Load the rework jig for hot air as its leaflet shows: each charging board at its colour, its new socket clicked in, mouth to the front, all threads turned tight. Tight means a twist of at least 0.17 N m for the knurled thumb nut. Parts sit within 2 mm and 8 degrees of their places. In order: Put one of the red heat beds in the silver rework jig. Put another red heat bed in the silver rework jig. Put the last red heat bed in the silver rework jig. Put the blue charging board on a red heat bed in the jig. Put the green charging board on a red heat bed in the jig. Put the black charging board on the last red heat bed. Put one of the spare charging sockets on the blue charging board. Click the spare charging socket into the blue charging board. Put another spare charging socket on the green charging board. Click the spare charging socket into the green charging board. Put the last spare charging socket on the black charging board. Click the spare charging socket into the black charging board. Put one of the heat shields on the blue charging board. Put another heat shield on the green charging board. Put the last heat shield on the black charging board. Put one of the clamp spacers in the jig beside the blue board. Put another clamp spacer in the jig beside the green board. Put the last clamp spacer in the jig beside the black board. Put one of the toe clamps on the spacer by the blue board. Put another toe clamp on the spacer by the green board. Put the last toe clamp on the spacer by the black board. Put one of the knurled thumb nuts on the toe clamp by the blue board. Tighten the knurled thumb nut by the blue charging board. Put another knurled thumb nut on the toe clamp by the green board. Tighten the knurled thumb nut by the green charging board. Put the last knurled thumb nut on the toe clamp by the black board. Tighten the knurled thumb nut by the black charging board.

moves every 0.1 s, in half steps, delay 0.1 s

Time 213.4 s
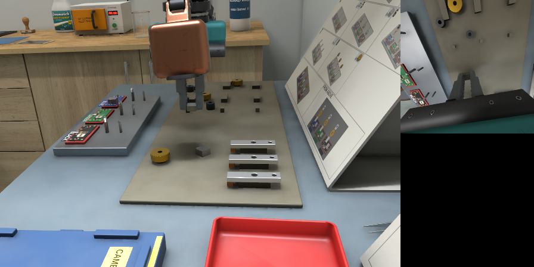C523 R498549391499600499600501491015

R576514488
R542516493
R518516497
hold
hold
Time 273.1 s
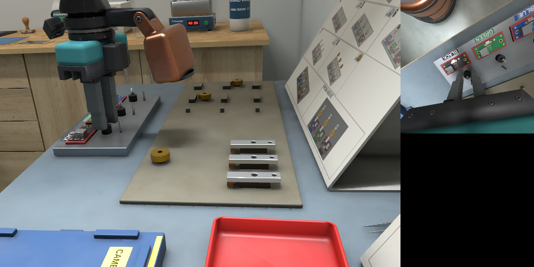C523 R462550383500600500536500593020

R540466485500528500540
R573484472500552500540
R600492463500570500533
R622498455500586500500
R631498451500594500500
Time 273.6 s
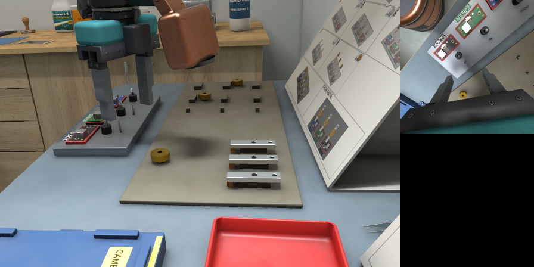C523 R475544378500600500563500578068

R635498449498598499500
R635498449498600499500
R631502451498596499500
R622506455501588498500
R599516462501570498500
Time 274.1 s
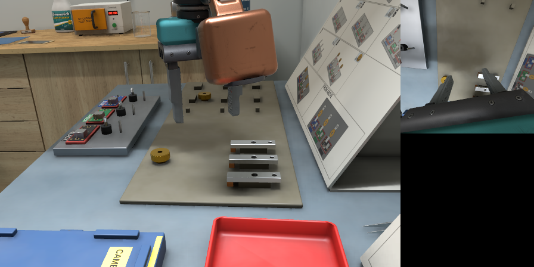C523 R504545368499600500599501517068

R572524474500552500500
R540526485498530499500
R518522494
hold
hold
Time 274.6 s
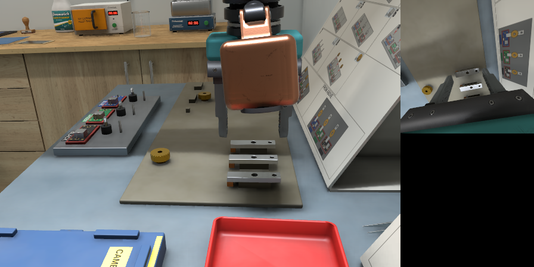C523 R516550363500600500599500487068

R499500502500500500500
hold
hold
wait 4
R498496503
hold
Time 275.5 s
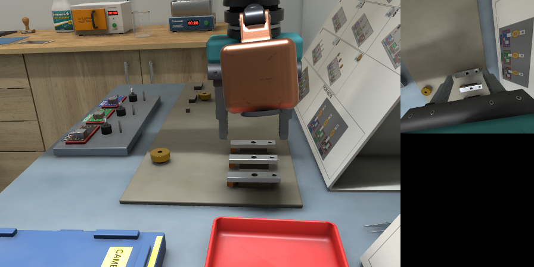C523 R516550363500600500599500487068

hold
hold
R497500501
R497502501
R497510501
R499514502
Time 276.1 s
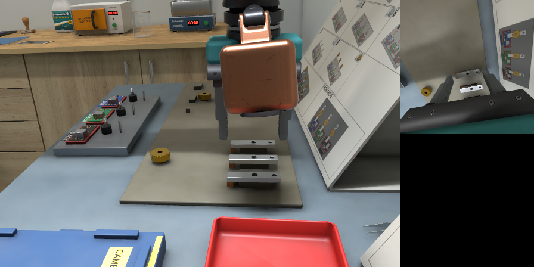C523 R516551364500600500599500487068

R499516502
R499512502
hold
hold
hold
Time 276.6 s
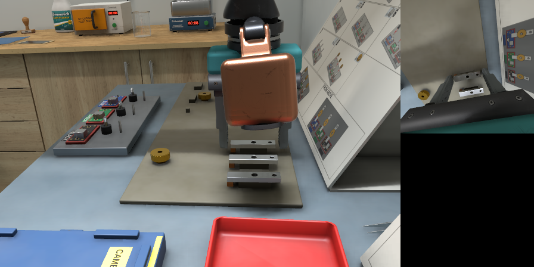C523 R516554364500600500599500487068

R497496501500500500497
hold
hold
R499496502500500500496
hold
R499498502500500500497
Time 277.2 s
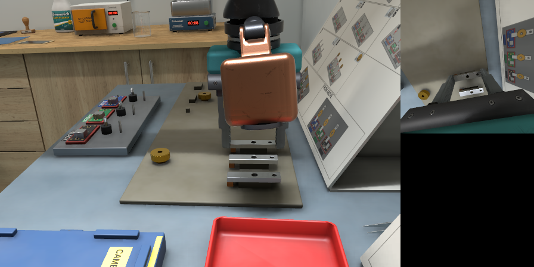C523 R516554364500600500599500487061

hold
R497498501500500500497
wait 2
R497486501500500500505
R495472504
R485450517
R469436535
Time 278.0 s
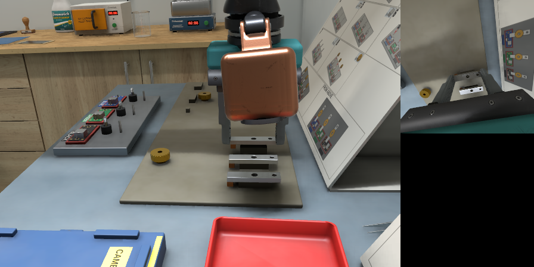C523 R516551364500600501599501487060

R445442567
R422458593500498500500
R406478614
R398488620500498500500
R396494624500498500500
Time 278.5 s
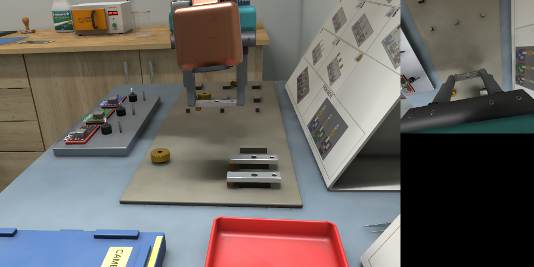C523 R503543380500600500599500488060

R396496624
R396498624
R394498623502498501500
R395498621
R400498617502498501500
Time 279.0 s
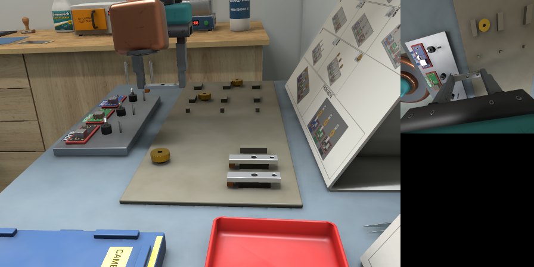C523 R481543406500600500599500489060

R416504599502498501500
R435510575
R461516544
R482516522
R494512506
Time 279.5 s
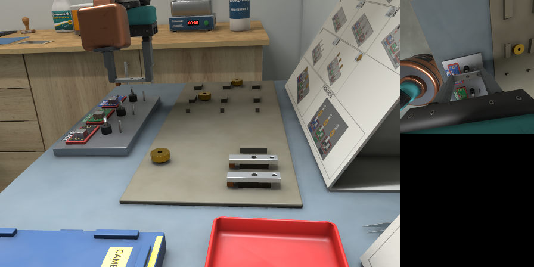C523 R466544423500600500599500490060

hold
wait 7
R499498497
hold
hold
hold
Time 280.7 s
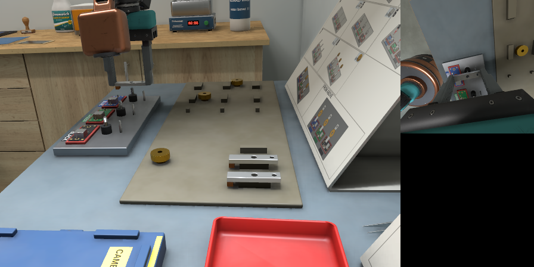C523 R466546423500600501599500490060

R497502501
R497508501
R497516501
R498522499
R498522499
R498516499
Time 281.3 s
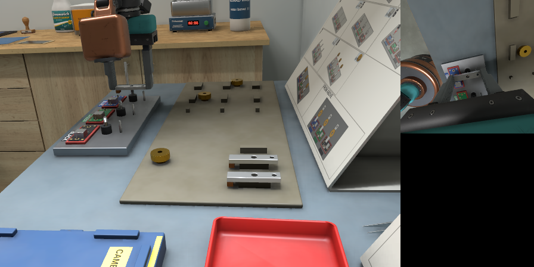C523 R466548423500600501599500490060

R498508499
hold
hold
R498498499500500500510
R498498499500500500505
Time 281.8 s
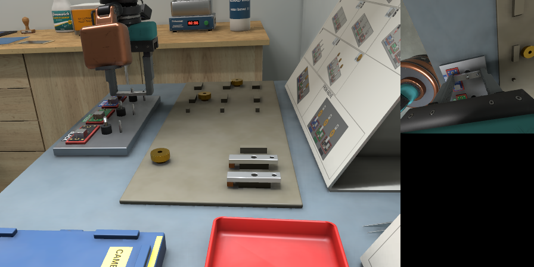C523 R466551423500600501599500490060

hold
hold
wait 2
R498486499
R499474497
R502462492
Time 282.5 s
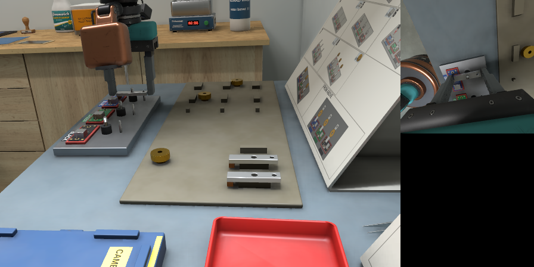C523 R466550423500600500599500490065

R510460480
R528472454
R551484425500500500503
R568494396
R582498379
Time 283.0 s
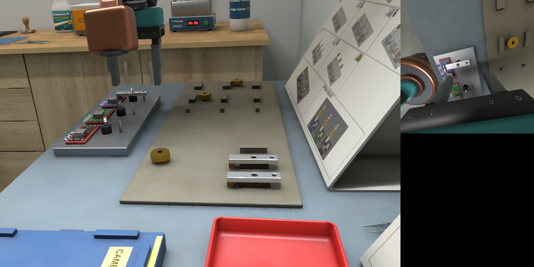C523 R471544415499600501599501490068

R585498369498502499500
R589498367
R589498367498502499500
R589498367
R589498367498502499500
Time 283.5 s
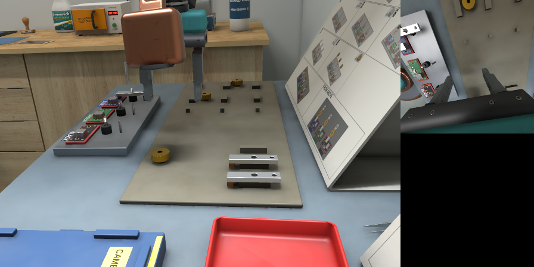C523 R490544388499600501599501489068

R589498367
R587500370498504499500
R584504375
R568514396
R552524419
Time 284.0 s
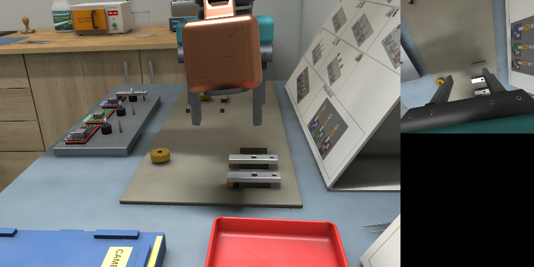C523 R507545363499600500599501487068

R530528455
R514524478
hold
hold
R499500502
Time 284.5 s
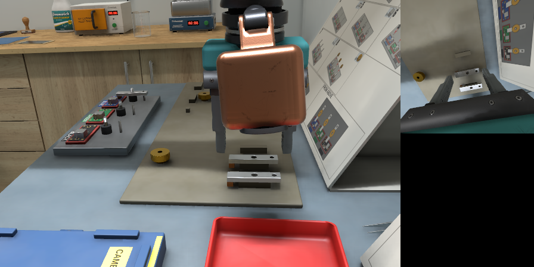C523 R515550352500600500599500487068

hold
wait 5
R496496502
R497496505
hold
R498496503
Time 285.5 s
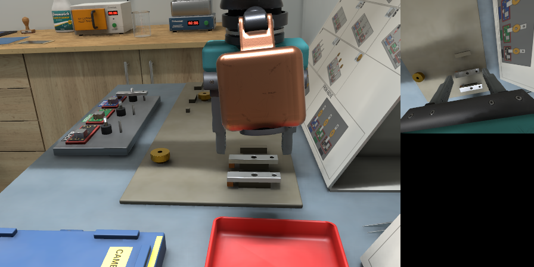C523 R515550352500600500599500487068

hold
hold
R497500501
R499504502
R499510502
R499516502
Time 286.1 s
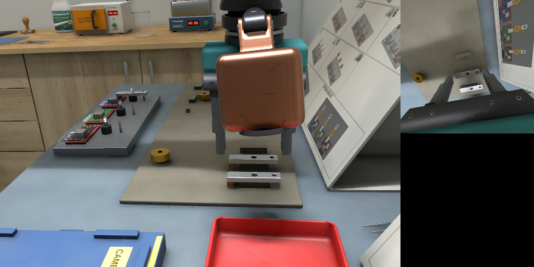C523 R515551352500600500599500487068

R497516501
R497512501
hold
hold
hold
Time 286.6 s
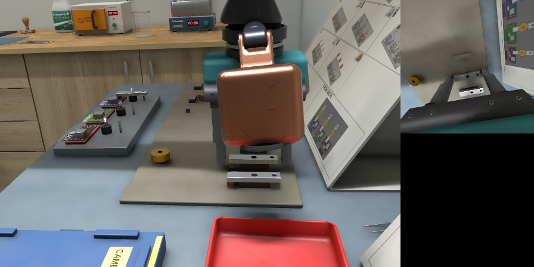C523 R515554352500600500599500487068

R499496502500500500497
hold
R499496502501500498497
R497498501501500498497
R497498501500500500497
R497498501500500500497
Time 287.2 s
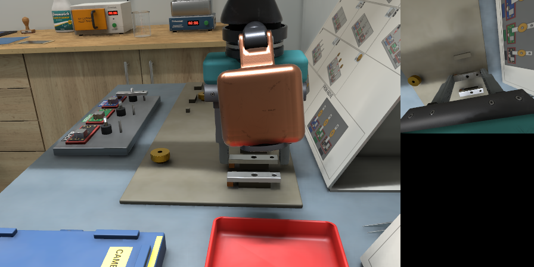C523 R515554352500600500599500487062

R499496502500500500497
hold
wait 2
R496486502500500500496
R495474504
R484452514
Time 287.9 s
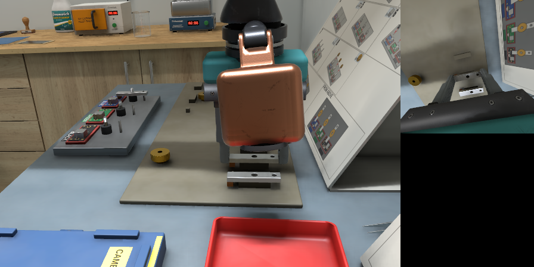C523 R515553352500600501599500487060

R472440527
R446442554
R424456578500498500505
R406476595
R397488603
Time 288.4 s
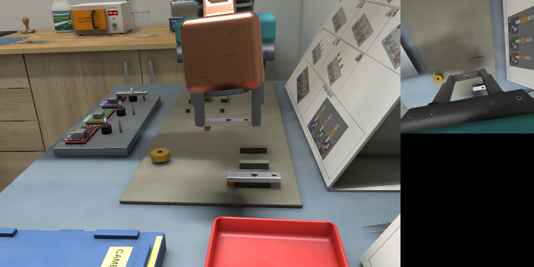C523 R507544360500600501599500487060

R392494607500498500500
R391496609
R388496610
R391498609502498501500
R392498607
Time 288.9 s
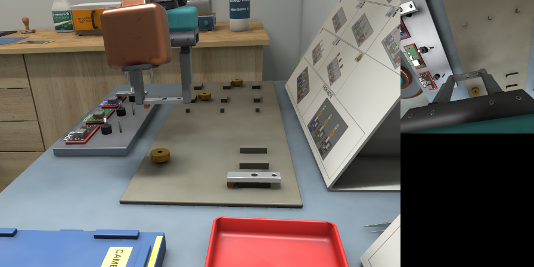C523 R483543384501600500599499488060

R400498601502498501500
R416504582
R439510561
R464516536502498501500
R482518517
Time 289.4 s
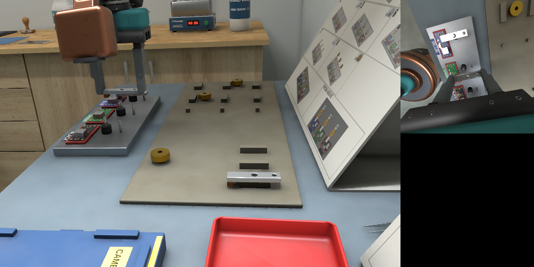C523 R465544402500600500599500489060

hold
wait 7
R498498499
hold
R499498497
hold
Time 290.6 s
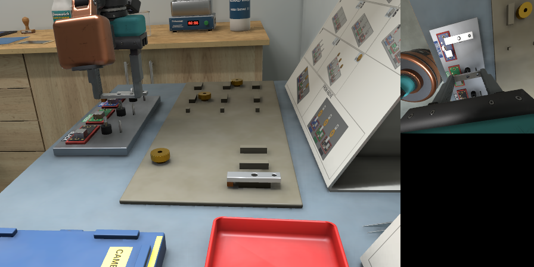C523 R464546403500600501600500490060

R498498499
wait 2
R497498501497500501500
R497498501496502500500
R499504502
R499510502
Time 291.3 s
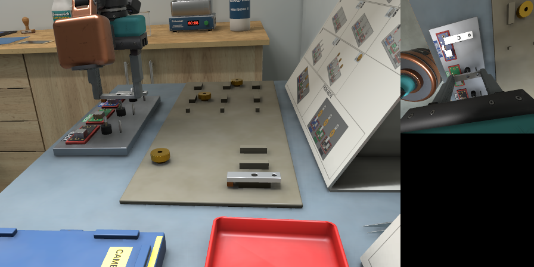C523 R464546403500600500599500490060

R498518499
R498522499
R498520499
R498514499
hold
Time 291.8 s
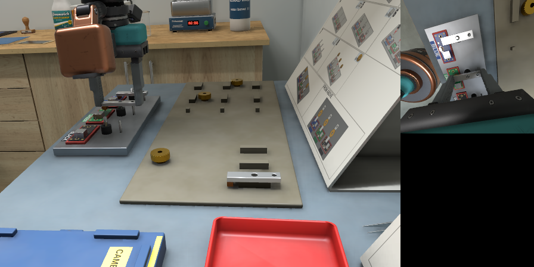C523 R464550403500600499599500489060

R498502499
hold
hold
R497498501500500500510
R497498501500500500505
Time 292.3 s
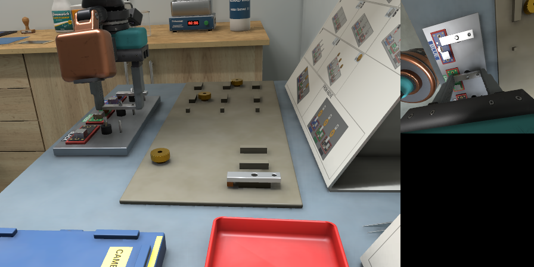C523 R464551403500600499599500489060

hold
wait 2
R500498500
hold
hold
R498488499
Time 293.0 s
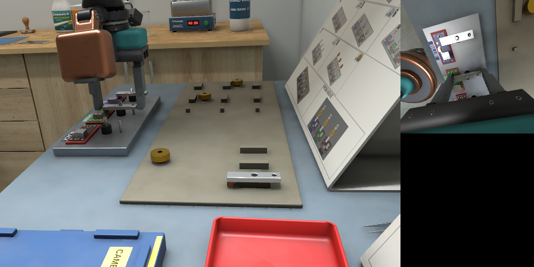C523 R464551403500600499599500489065

R498476499
R501462494
R508460486
R528468463
R547482439500500500503
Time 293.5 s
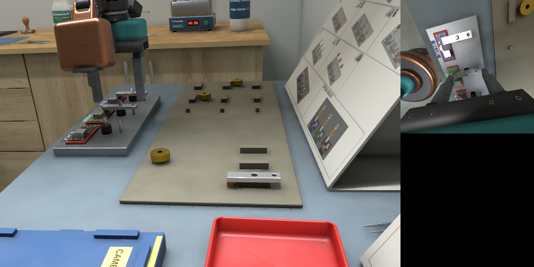C523 R464546403500600499599500489065

R568494413
R581498395
R588496383500502500500
R590498380
R592498381
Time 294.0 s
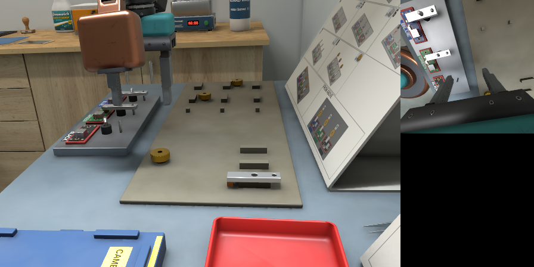C523 R478545385500600499599500489068

R592498381
R592498381501502498500
R592498381
R590500384
R586504391
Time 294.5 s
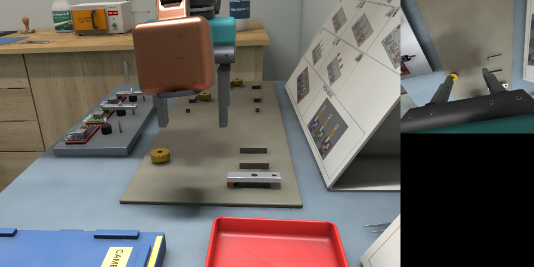C523 R498545360499600500599501488068

R569514411
R550524434
R528526463
R513522482
hold
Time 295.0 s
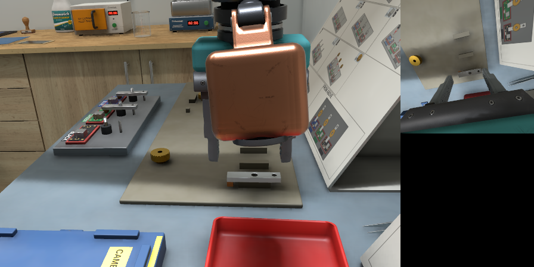C523 R513548342500600501599501488068

R499504502
hold
hold
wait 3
R499496502500502500500
hold
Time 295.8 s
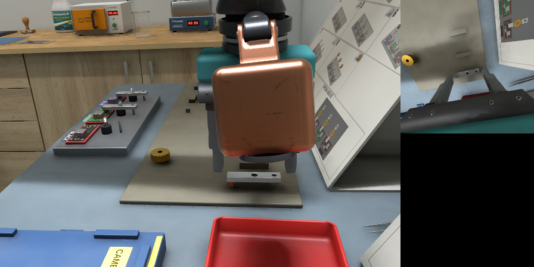C523 R513550341500600500599500488068

hold
R499500502
R497506501
R496514502
R496516502
